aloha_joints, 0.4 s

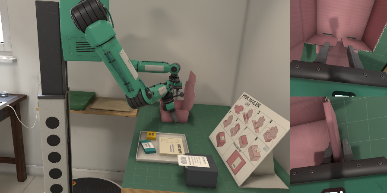R joints 31 -3 -65 68 3 -78 74, 559 90 19, 40 -7 -91, -18 -98 0, 20. L joints 28 32 -33 83 40 -92 -78, 593 317 87, 0 0 -100, -98 19 0, 43. Torso joints 795. Base. Camera 134 -1263 577, 16 94 -29, 99 -15 5
[0.482, 0.553, -0.574, 1.445, 0.699, -1.608, -1.358, 0.40, 0.538, -0.059, -1.137, 1.188, 0.055, -1.355, 1.289, 0.18, 0.795, 0.000, 0.000, 0.000]

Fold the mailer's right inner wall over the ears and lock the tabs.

[0.481, 0.553, -0.574, 1.448, 0.699, -1.608, -1.357, 0.40, 0.564, -0.062, -1.105, 1.187, 0.167, -1.415, 1.237, 0.18, 0.794, 0.000, 0.000, 0.000]
